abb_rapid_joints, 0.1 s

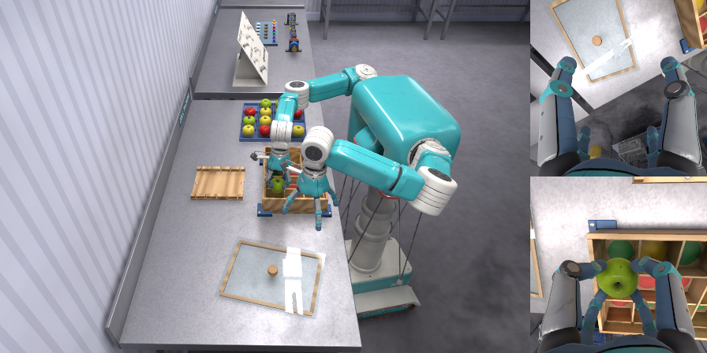R joints 96 8 -66 61 -95 92 38, 487 80 115, 6 5 -100, -84 -54 -8, 48, tips 0 -30 123, 29 0 123, 0 31 123, -31 0 123. L joints 109 79 -82 85 -67 105 -59, 467 386 295, 0 0 -100, 0 -100 0, 126, tips 0 73 123, 73 0 123, 0 -73 123, -73 0 123. Torso joints 392. Base. Camera 730 1081 1067, -14 -73 -67, -98 20 0
T_ROB_R: MoveAbsJ [96.2,8.3,-65.5,60.6,-95.0,92.5,37.6], vmax, fine, tool0;
T_ROB_R: g_MoveTo 47.6;
T_ROB_R: Set_thumb [0.0,-29.8,122.7];
T_ROB_R: Set_index [29.4,0.0,122.8];
T_ROB_R: Set_middle [0.0,31.1,122.8];
T_ROB_R: Set_ring [-30.8,0.0,122.8];
T_ROB_L: MoveAbsJ [109.5,79.0,-82.1,85.1,-67.4,105.0,-58.5], vmax, fine, tool0;
T_ROB_L: g_MoveTo 126.1;
T_ROB_L: Set_thumb [0.0,72.7,123.1];
T_ROB_L: Set_index [72.8,0.0,123.1];
T_ROB_L: Set_middle [0.0,-72.8,123.1];
T_ROB_L: Set_ring [-72.8,0.0,123.1];
Set_torso [392.2];
Set_base [0.0,0.0,0.0];

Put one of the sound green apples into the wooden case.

T_ROB_R: MoveAbsJ [95.8,8.0,-65.8,60.4,-95.4,91.8,37.6], vmax, fine, tool0;
T_ROB_R: g_MoveTo 32.9;
T_ROB_R: Set_thumb [0.0,-15.3,117.8];
T_ROB_R: Set_index [9.3,1.0,114.8];
T_ROB_R: Set_middle [-2.0,9.2,114.8];
T_ROB_R: Set_ring [-8.8,1.0,114.8];
T_ROB_L: MoveAbsJ [109.5,79.1,-82.0,85.2,-67.4,105.0,-58.5], vmax, fine, tool0;
Set_base [0.2,0.0,0.0];
